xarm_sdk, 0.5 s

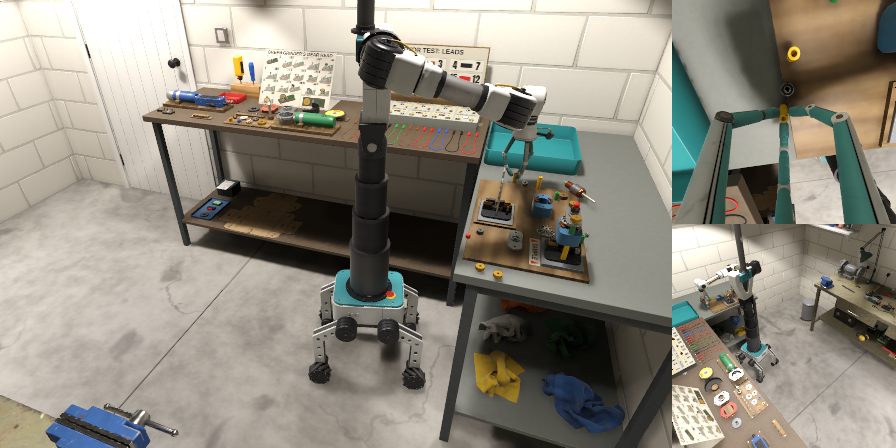R 547 115 887, -1 0 -100, -83 -56 1, 16, tips 0 -14 200, 13 7 200, -13 8 199. Base. Camera 22 -1445 1658, -9 83 -54, 100 9 -2
arm.set_servo_cartesian([546.8, 114.7, 887.0, 179.5, 0.1, -55.9])
arm.set_gripper_position(78)
arm.move_thumb(0.0, -13.6, 199.6)
arm.move_index(12.8, 7.3, 199.6)
arm.move_middle(-12.8, 7.5, 199.5)
base.move(0.0, 0.0, 0.0)

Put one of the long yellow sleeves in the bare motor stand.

arm.set_servo_cartesian([547.1, 115.2, 876.7, 179.6, 0.0, -55.8])
arm.set_gripper_position(0)
arm.move_thumb(0.0, -0.4, 195.6)
arm.move_index(-2.8, -1.2, 193.7)
arm.move_middle(3.0, -1.8, 193.7)
base.move(0.1, 0.1, 0.0)
